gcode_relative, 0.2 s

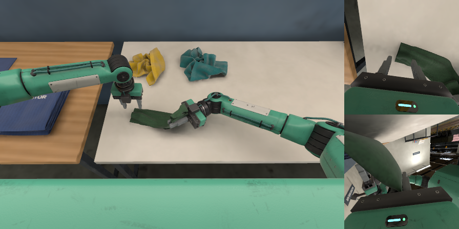R 441 1 106, -47 88 0, -88 -47 1, 7. L 546 172 76, 0 0 -100, -2 -100 0, 55. Base. Head 0 57. Camera 126 1 665, 54 0 -84, 0 -100 0

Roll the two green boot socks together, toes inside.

T1 G91 G1 X0.0 Y0.0 Z0.0 A0.0 B0.0 C0.0 S0.0
T2 G91 G1 X0.4 Y1.1 Z-1.1 A-0.2 B0.1 C0.1 S55.4
